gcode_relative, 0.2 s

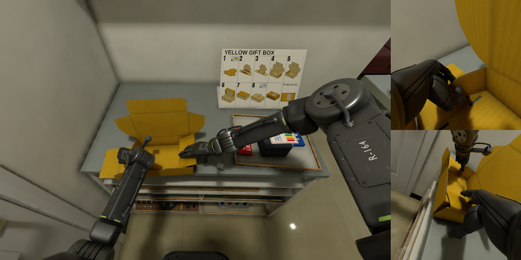R 477 -11 818, 0 5 -100, 33 94 5, 81, tips 3 15 105, 22 111 91, 14 120 94, -11 107 94, -27 96 80. L 530 276 793, 47 1 -88, -16 -98 -9, 0, tips 18 -30 90, 17 -42 91, 6 -38 53, -9 -36 47, -18 -35 42. Base. Camera 127 -1 1455, 63 0 -78, 0 -100 0

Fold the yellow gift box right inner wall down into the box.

T1 G91 G1 X9.8 Y-4.1 Z-0.7 A-0.6 B-0.2 C7.1 S80.6
T2 G91 G1 X0.0 Y0.0 Z0.0 A0.0 B0.0 C0.0 S0.4
